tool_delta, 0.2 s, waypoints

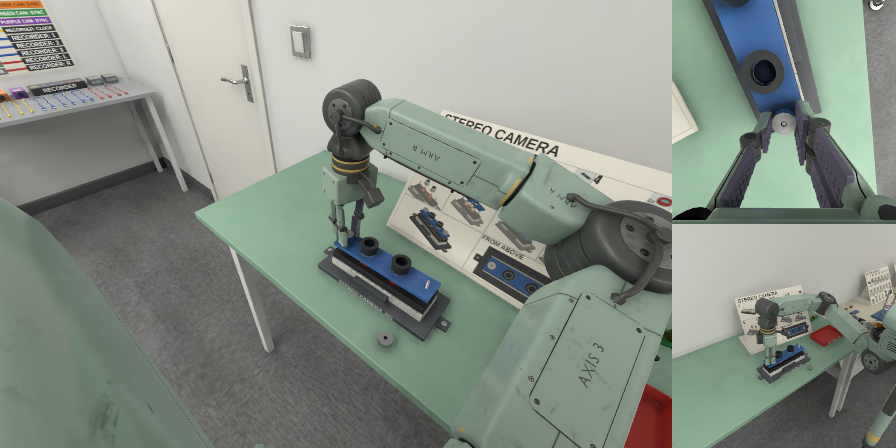R 24 381 429, 0 100 0, -87 0 -50, 24. Base. Camera 476, 0 64 76, 100 0 0

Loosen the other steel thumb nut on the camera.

R499500500500500477492
